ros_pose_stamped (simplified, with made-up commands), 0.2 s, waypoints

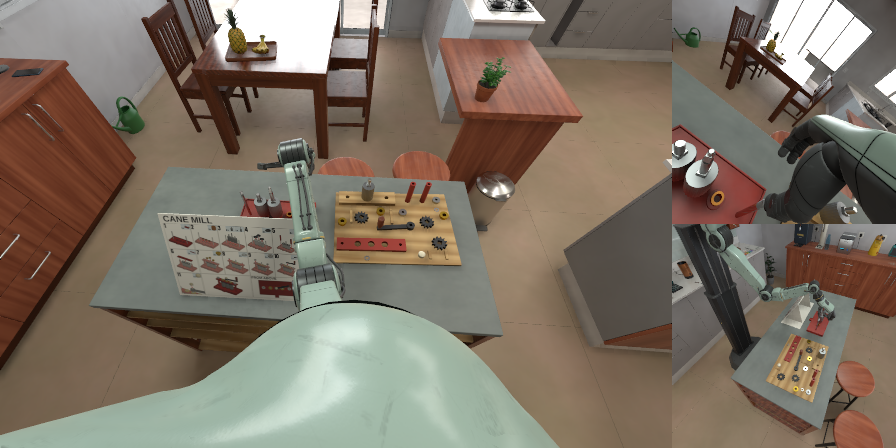R 730 261 197, 0 1 -100, 99 16 0, 59, tips 20 17 148, 31 95 150, 9 95 150, -14 48 79. Base. Head 11 56. Camera 100 13 910, 55 11 -83, 19 -98 0
pose: {position: {x: 0.7304, y: 0.2611, z: 0.1969}, orientation: {x: -0.649, y: -0.761, z: -0.003, w: 0.003}}
gripper: {position: 0.0591}
thumb: {thumb_x: 0.0198, thumb_y: 0.0172, thumb_z: 0.1485}
index: {index_x: 0.0308, index_y: 0.0954, index_z: 0.1499}
middle: {middle_x: 0.0087, middle_y: 0.0953, middle_z: 0.1500}
ring: {ring_x: -0.0138, ring_y: 0.0480, ring_z: 0.0794}
base: {forward: 0.0000, left: 0.0000, turn_left: 0.000}
head: {pan: 0.191, tilt: 0.976}

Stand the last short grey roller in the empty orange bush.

pose: {position: {x: 0.7527, y: 0.2149, z: 0.2029}, orientation: {x: -0.651, y: -0.759, z: -0.001, w: 0.001}}
gripper: {position: 0.0594}
thumb: {thumb_x: 0.0196, thumb_y: 0.0173, thumb_z: 0.1485}
index: {index_x: 0.0313, index_y: 0.0950, index_z: 0.1502}
middle: {middle_x: 0.0086, middle_y: 0.0954, middle_z: 0.1500}
base: {forward: 0.0002, left: 0.0000, turn_left: 0.000}
